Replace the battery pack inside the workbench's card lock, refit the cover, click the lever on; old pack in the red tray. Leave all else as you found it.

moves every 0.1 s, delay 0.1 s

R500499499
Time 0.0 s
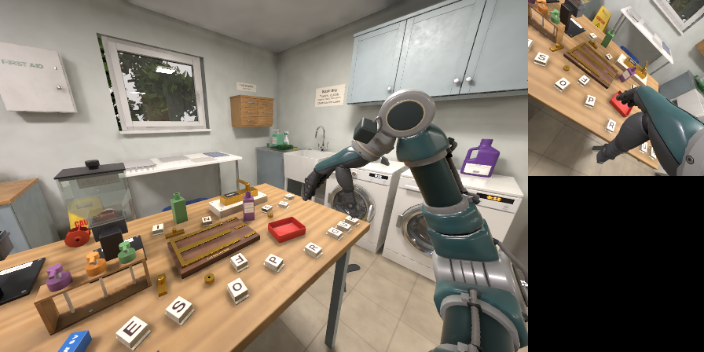C517 R537550345501600499434501575096t515488623i521606624m504606625r487607622l472604602e592571313 E459517

E511509
E536531
R499500498 E567559
E591579
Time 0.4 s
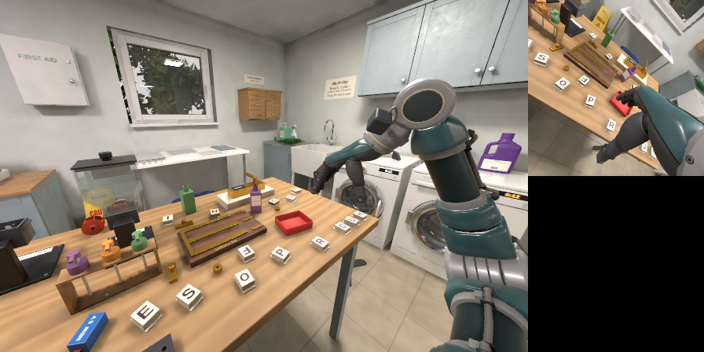C525 R554547337500600499446501584096t515488623i521606624m504606625r487607622l472604602e604568297 E468525

E594582
E575565
hold
hold
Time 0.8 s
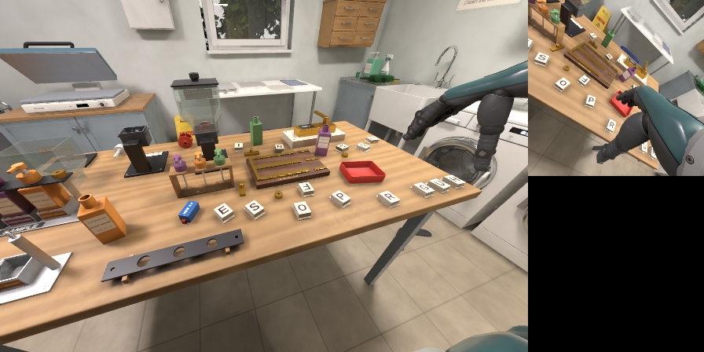C539 R583541317500600499472501596096t515488623i521606624m504606625r487607622l472604602e619563264 E484539

hold
hold
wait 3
R499498499
R499495499e500497499
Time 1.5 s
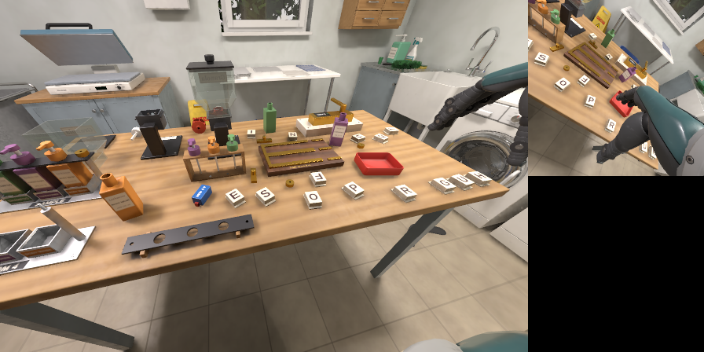C540 R585541315500600499475501597096t515488623i521606624m504606625r487607622l472604602e620562262 E486540

R499490499e500492499
R499485499e500487498
R499481499e500483498
R499477499e500479499
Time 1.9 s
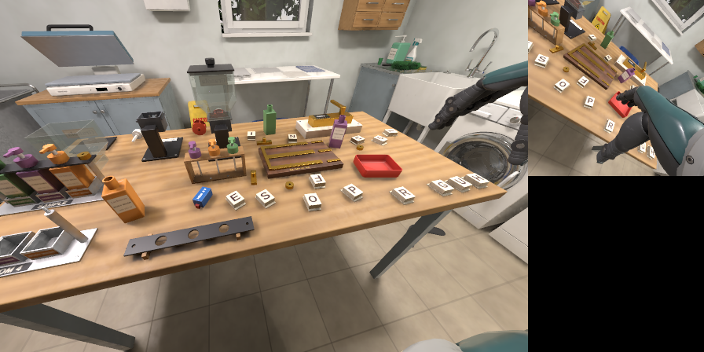C540 R585541315500600499475501597096t515488623i521606624m504606625r487607622l472604602e620561262 E486540

R499473499e500477501
R499473499e500477501
R499475499e500478500
R499477499e500480499
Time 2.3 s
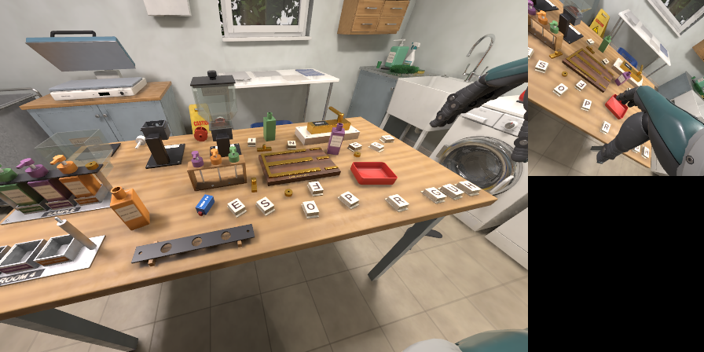C540 R585539315500600499475501597096t515488623i521606624m504606625r487607622l472604602e619560263 E486540

R499479499e500481498
R499479499e501481498
R499478499e500480499
R499478499e500481499
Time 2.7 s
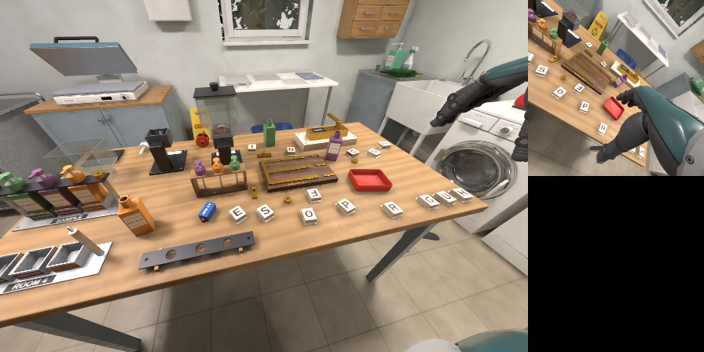C540 R585539315500600499475501597096t515488623i521606624m504606625r487607622l472604602e619560263 E486540

R499480499e500482499
R499482499e501484498
R499481498e501483498
R499479498e500481499
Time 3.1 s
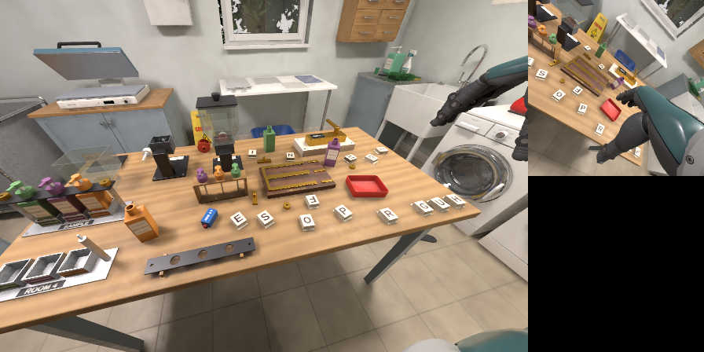C540 R585539315500600499475501597096t515488623i521606624m504606625r487607622l472604602e619560262 E486540

R499480499e501482498
R499480499e501481498
R499478499e501480498
R498476499e500479499
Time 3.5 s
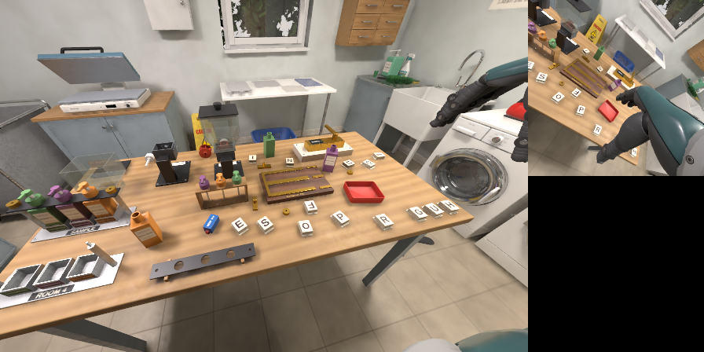C540 R585539315500600499475501597096t515488623i521606624m504606625r487607622l472604602e619561262 E486540

R498477499e500479499
R499478499e500481498
R499479498e501481498
R499478498e500481499
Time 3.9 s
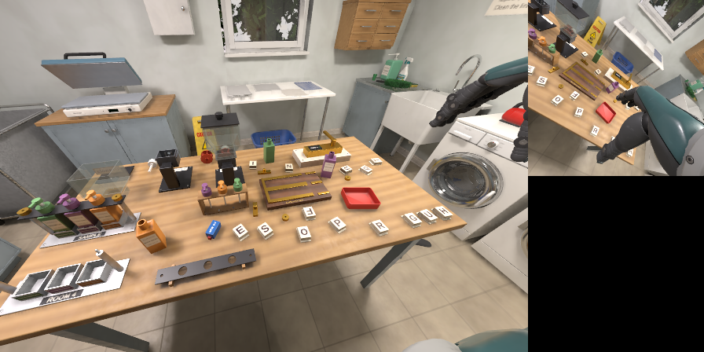C540 R585539315500600499475501597096t515488623i521606624m504606625r487607622l472604602e619560262 E486540

R499479499e500482499
R499480499e500482499
R499481499e501483498
R499483499e501485496
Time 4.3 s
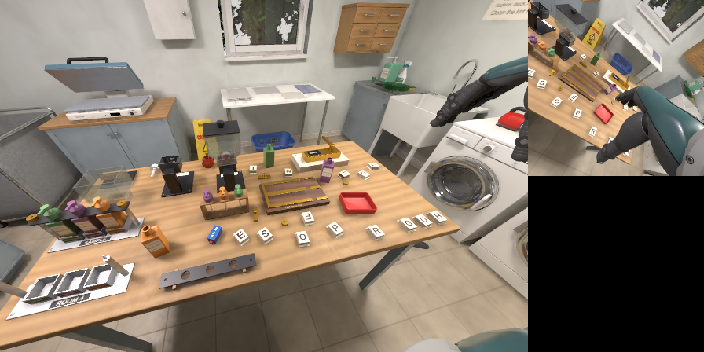C540 R585539315500600499475501597096t515488623i521606624m504606625r487607622l472604602e619561262 E486540

R499488499e501489495
R499494498e502494496
hold
hold
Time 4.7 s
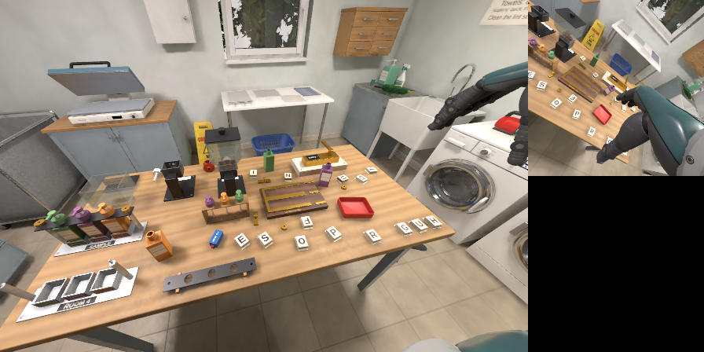C540 R585541315500600499475501597096t515488623i521606624m504606625r487607622l472604602e620562261 E486540

hold
R498498499 B500498502
B502494506
B504487513
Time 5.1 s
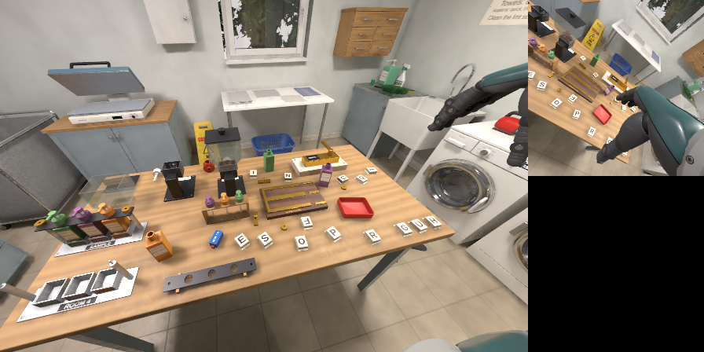C540 R585541315500600499475501597096t515488623i521606624m504606625r487607622l472604602e620562262 E486540

B507480520
B509472527
B512467532
B514462537
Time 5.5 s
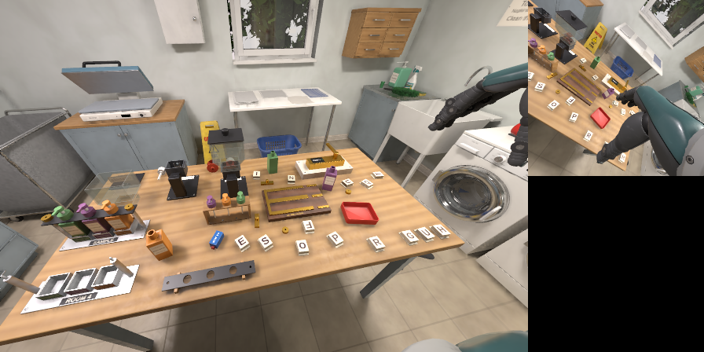C540 R586541315500600499475501597096t515488623i521606624m504606625r487607622l472604602e621563264 E486540

B515458540
B516455544
B517454546
B517453547
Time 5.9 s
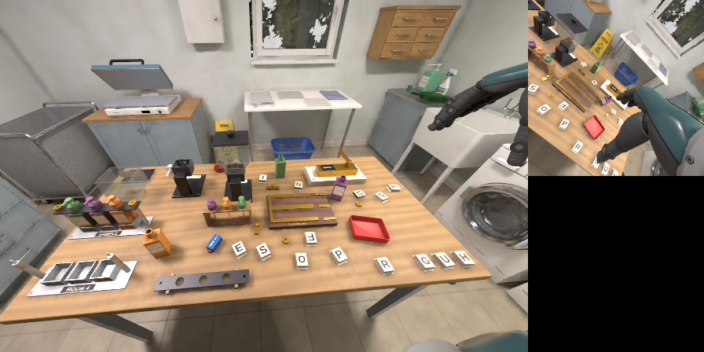C540 R585541315500600499475501597096t515488623i521606624m504606625r487607622l472604602e619562262 E486540

B517453546
B516454545
B515457543
B514461539
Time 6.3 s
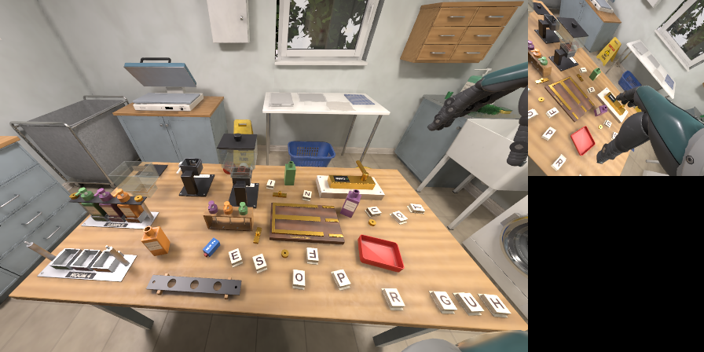C540 R585541315500600499475501597096t515488623i521606624m504606625r487607622l472604602e619562261 E486540

B513465535
B511470529
B508476524
R499499498 B505483517
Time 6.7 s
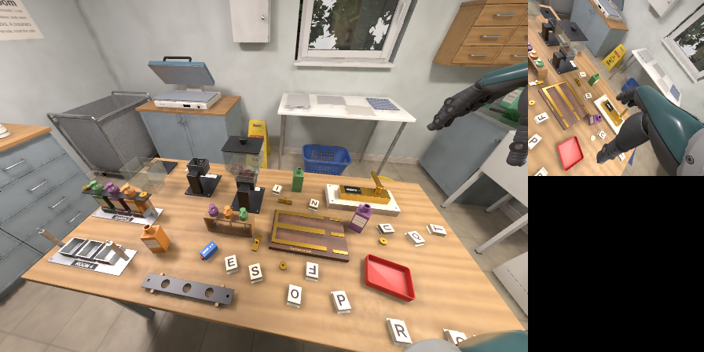C540 R585541315500600499475501597096t515488623i521606624m504606625r487607622l472604602e619562261 E486540

B503490510
hold
hold
hold
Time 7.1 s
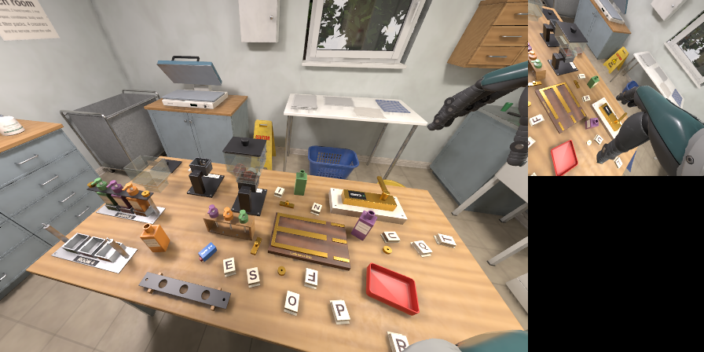C540 R585541315500600499475501597096t515488623i521606624m504606625r487607622l472604602e619562261 E486540

hold
hold
E495501
E475506
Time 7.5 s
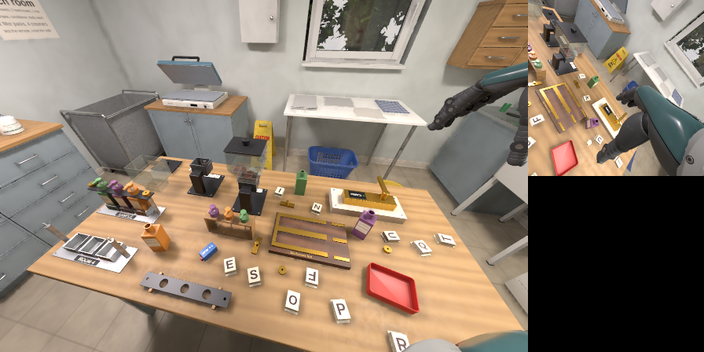C540 R585541315500600499475501597096t515488623i521606624m504606625r487607622l472604602e619562261 E486540

E445514
R498499498 E417521
E404524
E415521
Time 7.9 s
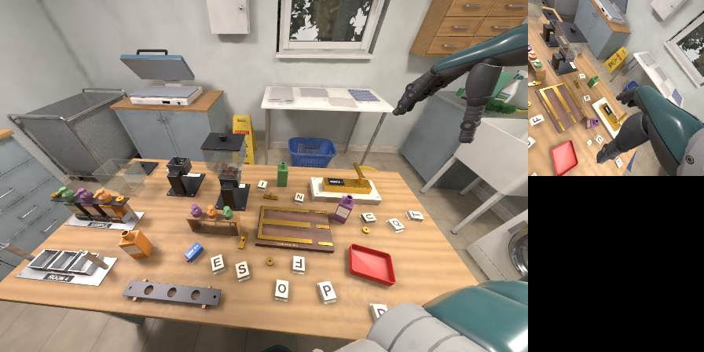C543 R564540332500600499454501589096t515488623i521606624m504606625r487607622l472604602e609561288 E473543

E444514
hold
hold
hold
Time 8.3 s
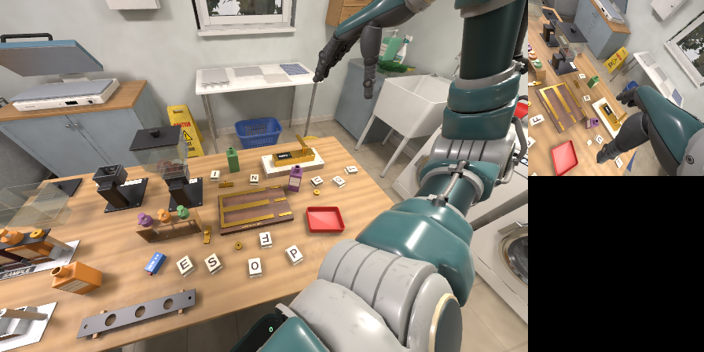C547 R537538345501600499434501575096t515488623i521606624m504606625r487607622l472604602e592560313 E459547

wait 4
R499499499
R499500502501501500500
R498500505501501501500
R497500508502502502500
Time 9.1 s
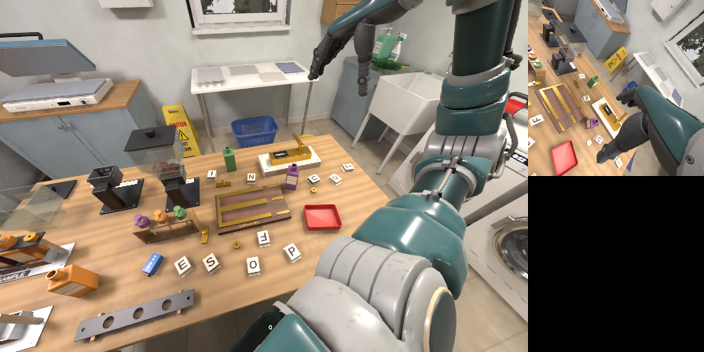C547 R536538347500600500434500575096t515488623i521606624m504606625r487607622l472604602e591560313 E459547

R497500511502503502500
R496501514503504502500
R496502518504504502500
R496502521505505502500
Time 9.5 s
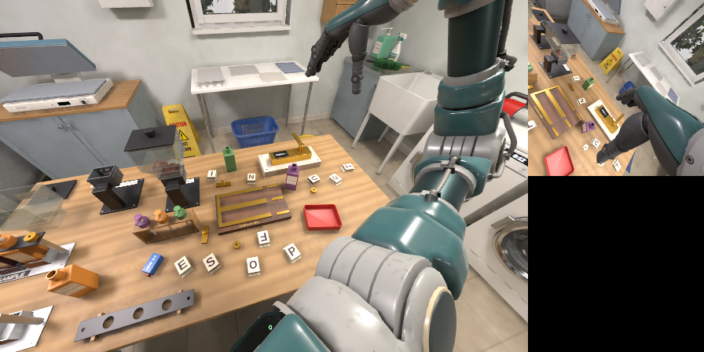C547 R535539353497600504438495578096t515488623i521606624m504606625r487607622l472604602e591560313 E459547

R497502525506506503500
R497503528507506503500
R498504530508506502500
R499504533508507501500
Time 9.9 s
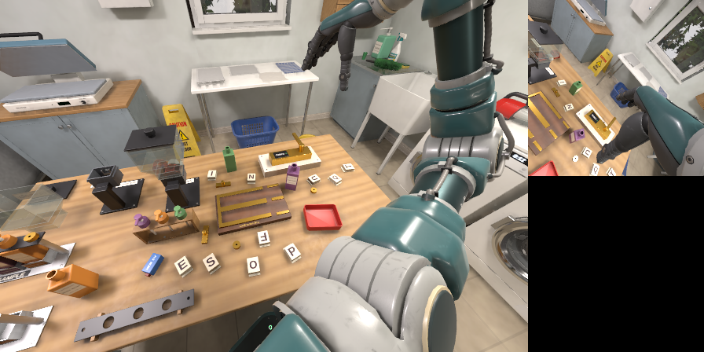C547 R533540365494599513445486583096t515488623i521606624m504606625r487607622l472604602e592561313 E459547

R500505536509507501500
R501506538511507500500
R504507539512507499500
R505507540513507498500
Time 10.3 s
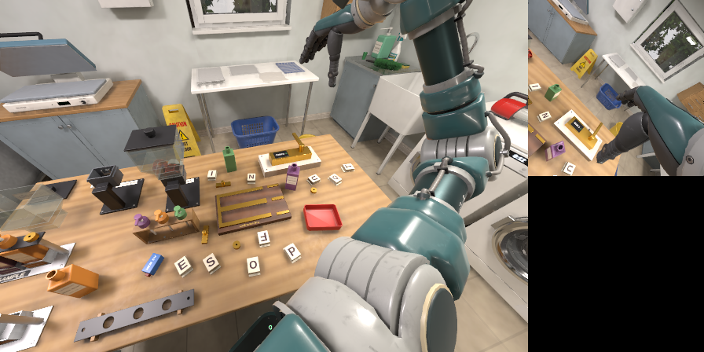C547 R534543382496596527454474585096t515488623i521606624m504606625r487607622l472604602e592562313 E459547

R506508542514507497500
R507508542516507495500
R508509541516506494500
R508510540517504492500
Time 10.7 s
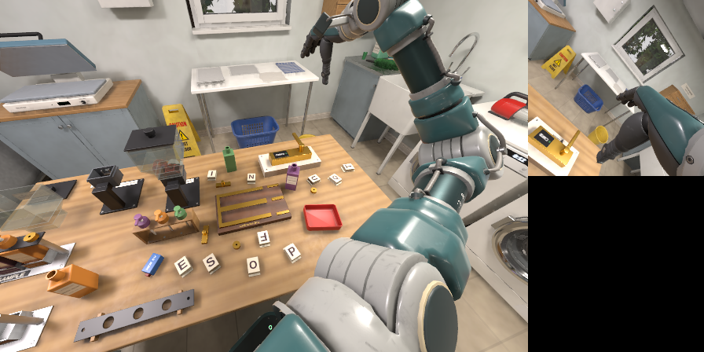C547 R537546399504590543460462583096t515488623i521606624m504606625r487607622l472604602e592562313 E459547

R507510539518503490500
R506511537518502487500
R503511535518500485500
R500513532518498483500
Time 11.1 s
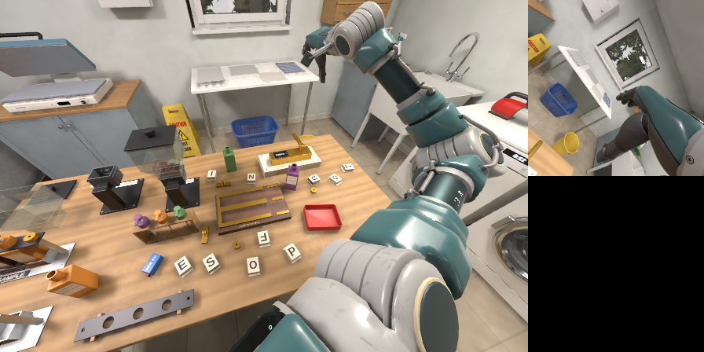C547 R541550417519575563456449574096t515488623i521606624m504606625r487607622l472604602e591563313 E459547

R496514528518495482500
R491517524518493480500
R486519521518491477500
R481516518520487469500e495500505
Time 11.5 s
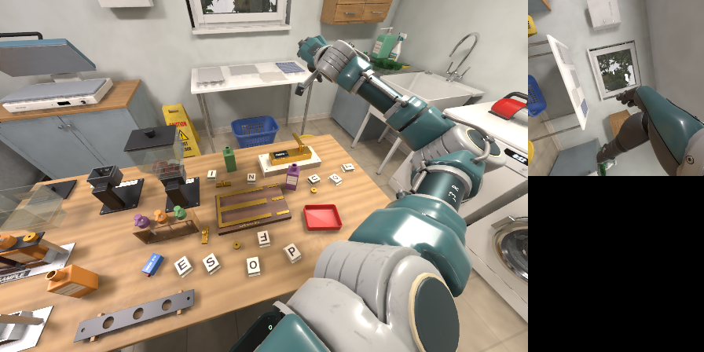C547 R538556431532546583434448554096t515488623i521606624m504606625r487607622l472604602e590562314 E459547

R478508515524484457500e495498506
R476504510527482446500e495496506
R474508503527480440500e495496505
R475513497524482441500e497498503
